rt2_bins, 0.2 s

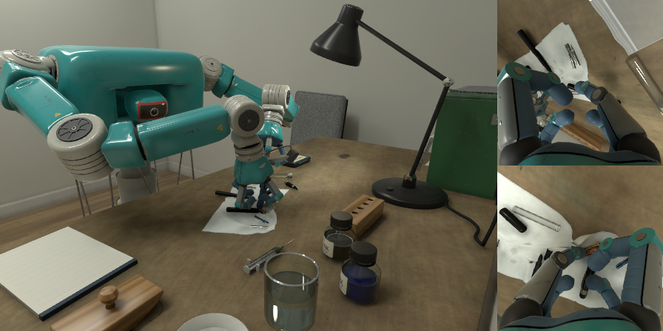R 519 5 13, -1 25 -97, 3 -97 -25, 6, tips 0 0 123, 19 0 91, 0 19 91, -19 0 91. L 429 129 45, 19 -51 -84, -63 59 -50, 6, tips 0 0 124, 20 0 91, 0 -19 91, -19 0 91. Camera 930 -500 315, -63 72 -31, 75 66 -1

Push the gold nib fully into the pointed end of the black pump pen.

0 132 127 128 128 128 128 243 128 128 128 128 128 128 128 128 128 128 128 128 128 128 128 128 128 128 243 128 128 128 128 128 128 128 128 128 128 128 128
